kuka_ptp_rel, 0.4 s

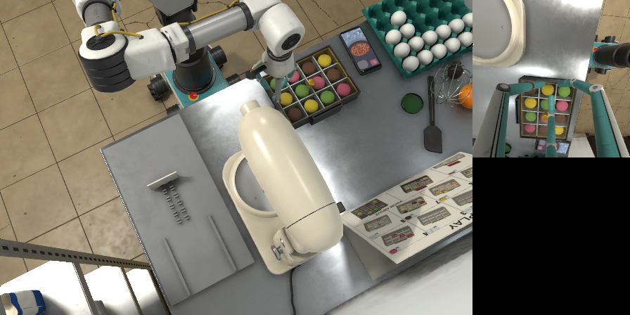R joints 123 13 -98 108 115 -82 -62, 481 97 116, 1 -1 -100, -90 44 -1, 32, tips 0 -22 199, 20 11 199, -19 11 199. Torso joints 288. Base. Camera 895 -214 1189, -26 11 -96, 48 87 -3

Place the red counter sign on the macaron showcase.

PTP_REL {A1 0.95, A2 14.14, A3 -0.93, A4 11.03, A5 -1.33, A6 -1.20, A7 -9.00}
GRIP(31.7)
